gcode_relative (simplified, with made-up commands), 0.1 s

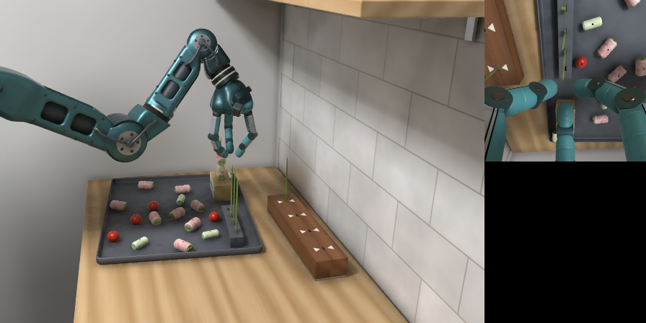R 598 113 200, 0 1 -100, -82 57 0, 20, tips 0 -19 152, 16 9 152, -16 9 153. Base. Camera 355 -980 587, 22 91 -35, 97 -24 1

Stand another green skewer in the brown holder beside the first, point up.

G91 G1 X1.1 Y-0.1 Z-6.2 A-0.2 B-0.1 C0.0 S20.1
